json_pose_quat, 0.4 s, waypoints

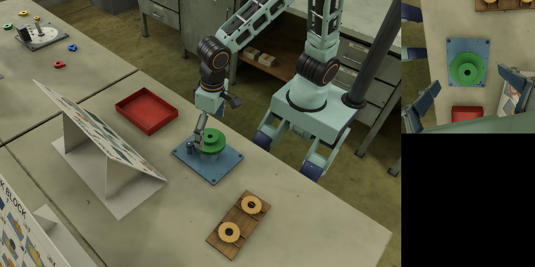R 437 -121 133, 1 0 -100, 96 29 1, 138. Base. Camera 933 298 835, -49 -46 -74, -68 73 0
{"arm": {"position": [0.437, -0.121, 0.133], "rotation": [0.003, 0.594, 0.804, 0.001], "gripper": 0.138}, "base": [0.000, 0.000, 0.000]}

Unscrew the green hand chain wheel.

{"arm": {"position": [0.437, -0.120, 0.130], "rotation": [0.003, 0.607, 0.795, -0.001], "gripper": 0.118}}
